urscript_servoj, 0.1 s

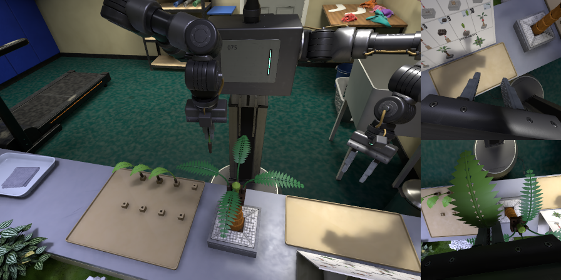R joints 126 12 -113 102 -69 38 -4, 472 -100 392, -12 -2 -99, -6 100 -1, 4. L joints 117 67 -122 126 -55 -3 -72, 474 345 273, 32 -27 -91, -64 -77 0, 43. Torso joints 777. Base. Camera 993 24 845, -73 -17 -66, -17 98 -7
servoj([2.2020, 0.2019, -1.9740, 1.7825, -1.2018, 0.6645, -0.0779]) # right
rq_move(245) # right
servoj([2.0393, 1.1664, -2.1217, 2.2072, -0.9547, -0.0572, -1.2618]) # left
rq_move(154) # left
set_torso([0.777])
set_base([0.000, 0.000, 0.0000])

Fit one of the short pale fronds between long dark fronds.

servoj([2.2007, 0.0875, -1.9630, 1.5575, -1.2277, 0.7474, 0.2009]) # right
rq_move(254) # right
servoj([2.0382, 1.1659, -2.1218, 2.2055, -0.9537, -0.0562, -1.2628]) # left
set_base([0.000, 0.000, 0.0003])
